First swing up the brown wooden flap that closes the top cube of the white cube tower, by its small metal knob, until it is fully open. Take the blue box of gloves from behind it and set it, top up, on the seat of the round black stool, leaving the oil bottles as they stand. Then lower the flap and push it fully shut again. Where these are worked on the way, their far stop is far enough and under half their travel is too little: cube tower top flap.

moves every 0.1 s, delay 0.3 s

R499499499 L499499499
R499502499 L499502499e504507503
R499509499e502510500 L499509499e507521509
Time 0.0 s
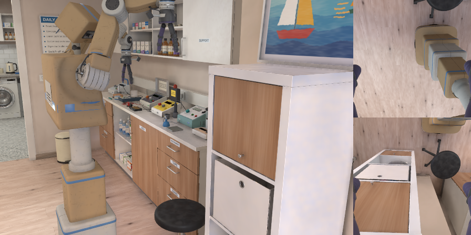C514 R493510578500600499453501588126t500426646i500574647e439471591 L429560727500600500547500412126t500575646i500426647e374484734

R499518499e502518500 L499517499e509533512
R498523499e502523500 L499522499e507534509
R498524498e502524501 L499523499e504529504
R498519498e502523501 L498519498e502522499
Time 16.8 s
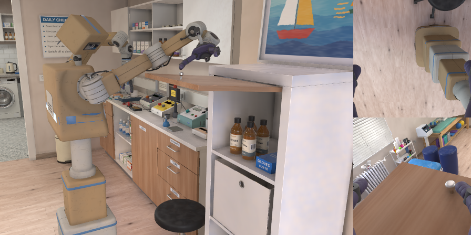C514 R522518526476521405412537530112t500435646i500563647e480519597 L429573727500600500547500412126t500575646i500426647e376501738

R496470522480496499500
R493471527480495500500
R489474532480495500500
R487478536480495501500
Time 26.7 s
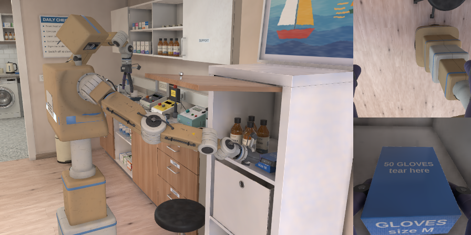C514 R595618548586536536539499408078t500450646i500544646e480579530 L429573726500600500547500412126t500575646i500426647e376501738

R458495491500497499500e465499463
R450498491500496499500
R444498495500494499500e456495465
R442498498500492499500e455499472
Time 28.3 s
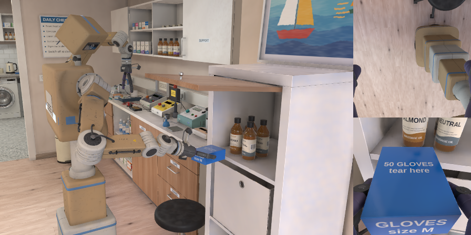C514 R531620570576536554559498419078t500450646i500544646e430588503 L429572726500600500547500412126t500575646i500426647e376501738

R472515548500496500500
R474514550500496500500
R479513550500496501500
R483513552500496501500
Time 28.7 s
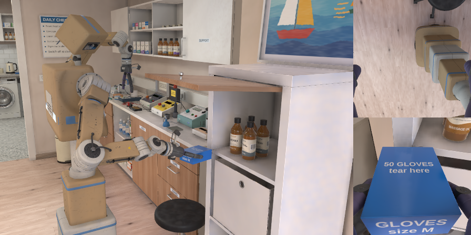C514 R519627590574536557562498422078t500450646i500544646e426600511 L429573726500600500547500412126t500575646i500426647e377501738

R488512554500496500500
R492511555500495500500
R496510555500495500500
R498511555500495501500
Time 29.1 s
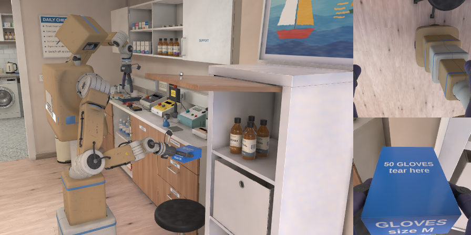C514 R511633611570536561566498425078t500450646i500544646e423612526 L429573726500600500547500412126t500575646i500426647e376501738

R498510555500494501500
R498510555500494501500
R498510555500494500500
R498510555500494500500e518502541
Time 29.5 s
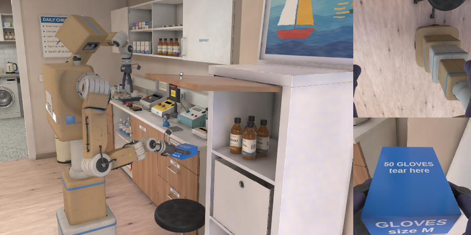C514 R509638634566537565571498429078t500450646i500544646e425620545 L429573727500600500547500412126t500575646i500426647e376501738

R497509554500494501500e520498540
R498508553500494501500
R498507555500493501500
R498507555500492500500
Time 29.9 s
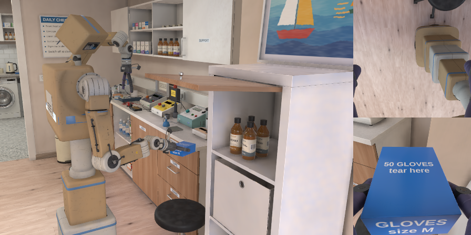C514 R508643658560537571577498436078t500450646i500544646e431622563 L429573727500600500547500412126t500575646i500426647e376501738

R498505544500493500500
R498503533500494501500e519488526
R499501517e515492513
hold
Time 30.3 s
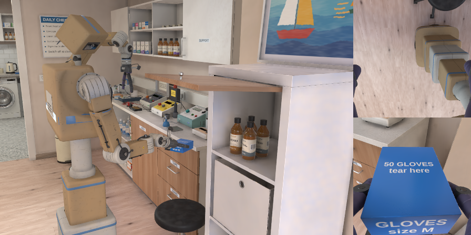C514 R508646681553537576582498443078t500450646i500544646e438619580 L429573727500600500547500412126t500575646i500426647e376501738

hold
hold
hold
hold
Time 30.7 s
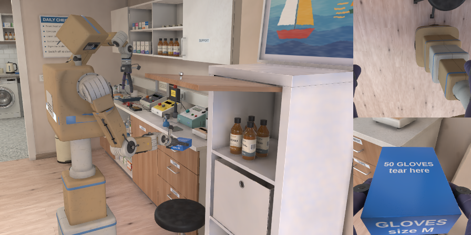C514 R507648691549538579585499448078t500450646i500544646e443616586 L429573727500600500547500412126t500575646i500426647e376501738

hold
R501499497
R502499496
R502499497
hold
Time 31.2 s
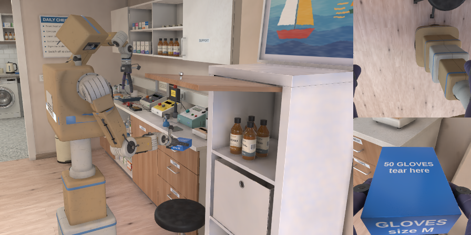C514 R507648691549538579585499448078t500450646i500544646e444616586 L429573727500600500547500412126t500575646i500426647e376501738

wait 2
L499499498
R499501498 L499501498
R499504498e502505501 L499505498e502506499
R499508498e502510501 L499509498e502511499
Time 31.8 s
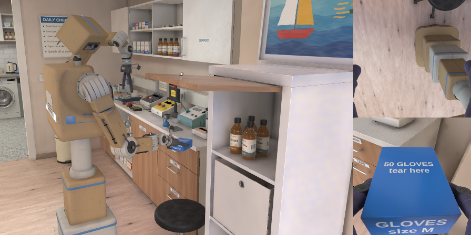C514 R508648690549538579585499448078t500450646i500544646e444616586 L429573727500600500547500412126t500575646i500426647e376501738

R500512498e502515501 L499512498e502515499
R500515499e501517502 L500514498e503517499
R499519499e501520502 L499519498e503521499
R499521499e502521502 L499522498e503523500
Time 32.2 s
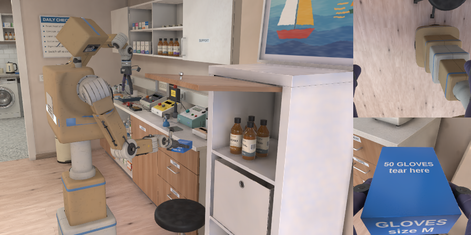C514 R508651690549538579585499448078t500450646i500544646e444618586 L429576727500600500547500412126t500575646i500426647e376503738

R499524498e502521502 L499525498e503525502
R500524498e502520502 L499525498e503524502
R499523498e501521502 L499523498e502523501
R499518499e501520502 L500519499e502521499
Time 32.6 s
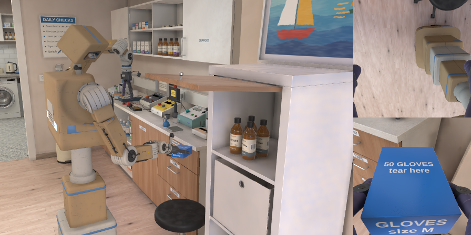C514 R508660690549538579585499448078t500450646i500544646e444626586 L429584727500600500547500412126t500575646i500426647e376511738

R499519499e501521501 L500519498e502522499
R500519499e502521501 L500520498e502522499
R500520498e502521501 L499520498e502522500
R499521498e501521501 L499521498e503523501
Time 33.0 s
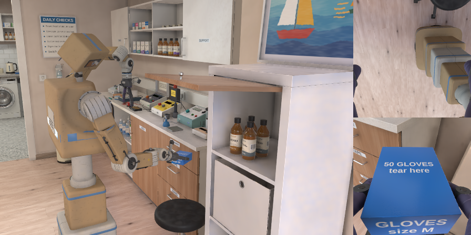C514 R508670690549538579585499448078t500450646i500544646e444634586 L429594727500600500547500412126t500575646i500426647e376520739

R499521498e501521501 L499520498e503523500
R499519499e502521501 L499519499e502521499
R500520499e502521501 L499520499e502522500
R500520499e501522501 L499521498e503522500
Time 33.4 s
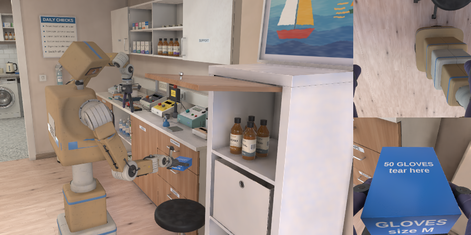C514 R508678690549538579585499448078t500450646i500544646e444643586 L429602727500600500547500412126t500575646i500426647e376529739

R499521499e501522501 L500522498e503523500
R499520498e501522501 L500521498e503522500
R499520498e501522501 L499520498e503522500
R499519499e501522501 L499519498e502522500
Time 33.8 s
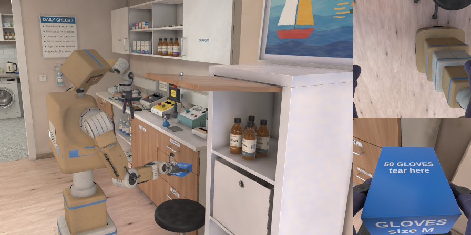C514 R508688690549538579585499448078t500450646i500544646e444653586 L429612727500600500547500412126t500575646i500426647e377538739

R499521499e502522501 L499522499e503523501
R500520499e502522501 L499521499e503523501
R500520498e501522501 L499520498e503522500
R500521499e501522501 L499521498e503522500
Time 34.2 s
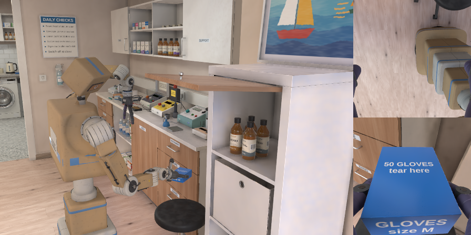C514 R508697690549538579585499448078t500450646i500544646e444662586 L429621727500600500547500412126t500575646i500426647e377547740

R499521498e501522501 L500521498e503522500
R499519499e502522501 L500519499e503522500
R499519499e501522500 L500519498e503522500
R500521499e502522501 L499521498e503523501
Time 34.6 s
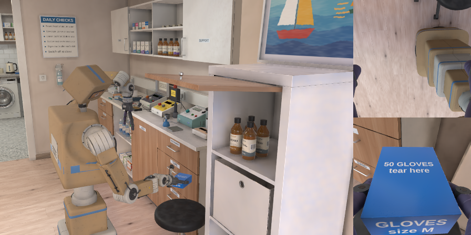C514 R508706690549538579585499448078t500450646i500544646e444671586 L429631727500600500547500412126t500575646i500426647e377556740

R500521498e501522501 L499522499e503523501
R499520498e501522501 L499521499e503522501
R499519499e501521501 L499519498e503521501
R499519499e502521501 L499519498e503521500
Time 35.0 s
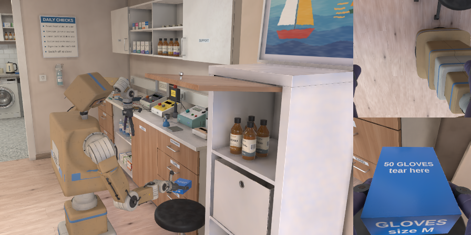C514 R508715690549538579585499448078t500450646i500544646e444680586 L429639727500600500547500412126t500575646i500426647e377566740

R500519499e502522501 L500519499e503521500
R500520499e501523501 L500520499e503522500
R500519499e501523501 L499520498e503522501
R499519499e501523500 L499521498e503523501
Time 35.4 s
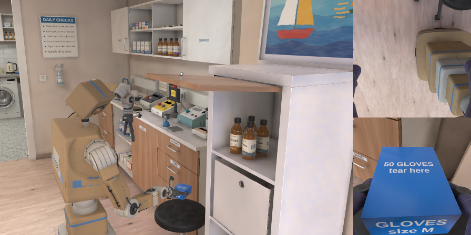C514 R508724690549538579585499448078t500450646i500544646e444690586 L429648727500600500547500412126t500575646i500426647e377574741

R499519499e502523500 L499520498e503522501
R500519499e502523500 L499519498e503522501
R500516499e502523500 L499516498e502520500
R500512499e501520500 L499512499e502517499
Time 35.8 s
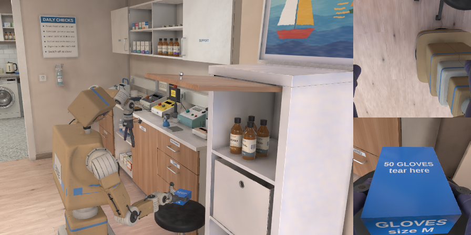C514 R508732690549538579585499448078t500450646i500544646e444699586 L429657727500600500547500412126t500575646i500426647e377583742

R500507499e501514501 L499508499e502512499
R500504499e501507501 L500505499e503507500
hold
R499499499
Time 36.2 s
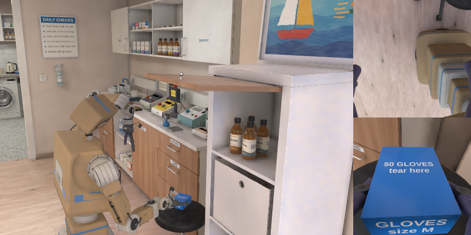C514 R508739690549538579585499448078t500450646i500544646e445709586 L429664727500600500547500412126t500575646i500426647e377591742

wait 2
L499499498
R500500499
R500504499501500499500
R500509499502500499500
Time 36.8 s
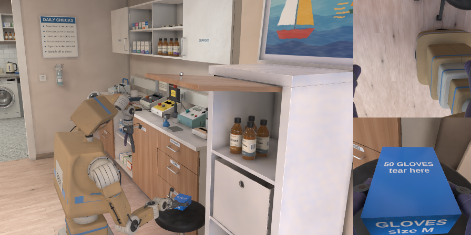C514 R508740690549538579585499448078t500450646i500544646e445711585 L429665727500600500547500412126t500575646i500426647e377593742

R499516498503500499500
R499519498503500499500
R499517498502500499500
R500512499
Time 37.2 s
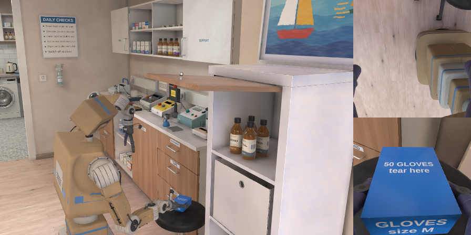C514 R508743690549536579585499448078t500450646i500544646e444710586 L429665727500600500547500412126t500575646i500426647e377593742

R500508499501500500500
R500505499
hold
R499501499
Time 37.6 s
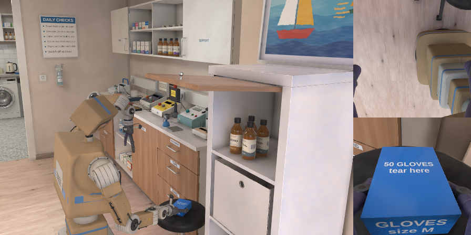C514 R508750690549534580585499448078t500450646i500544646e445710587 L429665727500600500547500412126t500575646i500426647e377593742

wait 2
R499500499t500513500i500481498
Rt500499500i500499500
R499499499t500498500i500502500
Rt500496500i500503500
Rt500491500i500511500
R499498498t500480499i500525499
R497491495t500486500i500522500
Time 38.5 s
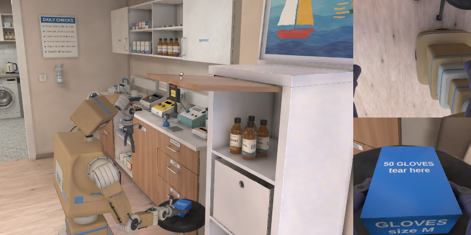C514 R508750690549533580585500448082t500447646i500546646e445710588 L429665727500600500547500412126t500575646i500426647e377593742

R495483490t500493500i500512500
R491474485
R489468481t500501500i500498500
R489470483t500501500
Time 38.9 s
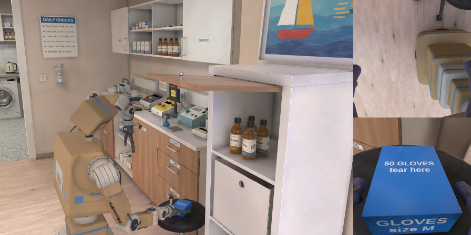C514 R508750690549533580585500448113t500433646i500562647e444710586 L429665727500600500547500412126t500575646i500426647e377593742

R492477487e496504485
R496487493
hold
hold
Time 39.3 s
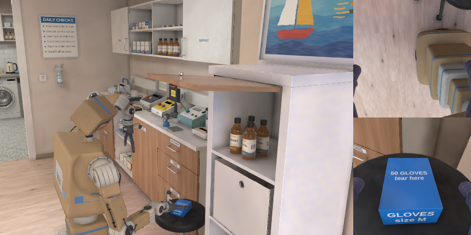C514 R503738683549534580585500448121t500431646i500568647e439713578 L429665727500600500547500412126t500575646i500426647e377593742

L499499499
hold
hold
hold
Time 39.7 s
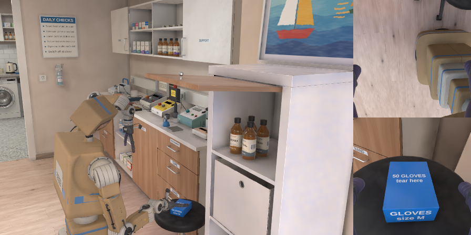C514 R503735681549533580585500448120t500431646i500568647e439714576 L429665727500600500547500412126t500575646i500426647e377593742

R499499500
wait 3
R500497499 L500498499
R500495499e501496501 L500495499e502497499
R500491499e501492501 L499491498e501492499
R499487499e501487501 L499487498e501488499
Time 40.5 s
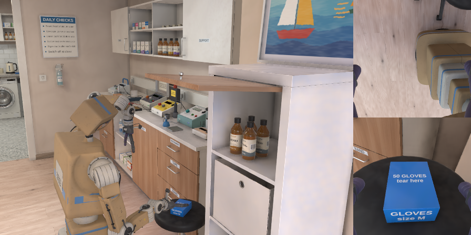C514 R502735682549533580585500448120t500431646i500568647e439714576 L429665727500600500547500412126t500575646i500426647e377593742

R499484499e501484501 L499484498e501486499
R500480499500500499500e501480501 L499480499e501482499
R500477499e501477501 L499477499e501479498
R500474499e501476501 L500474499e501476497
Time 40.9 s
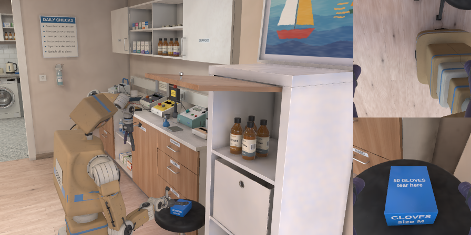C514 R502732682549533580585500448120t500431646i500568647e439711576 L429661727500600500547500412126t500575646i500426647e377590741

R500471499e501476501 L500471498e501475496
R499471499e501477501 L500471498e501476496
R499473500e501477501 L499474498e500477497
R500478499e501478501 L499478499e501479498
